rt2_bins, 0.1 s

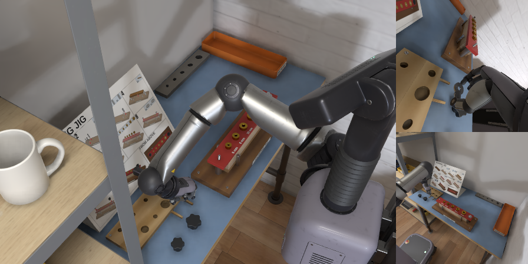R 427 -91 69, 1 0 -100, -53 -85 0, 11, tips 15 23 91, 14 55 92, 5 38 54, -8 35 49. Base. Camera 124 531 1113, 26 -62 -74, -92 -39 0

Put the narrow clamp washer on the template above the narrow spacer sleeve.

0 123 112 134 128 129 115 255 128 128 128 128 128 128 128 128 128 128 128 128 128 128 128
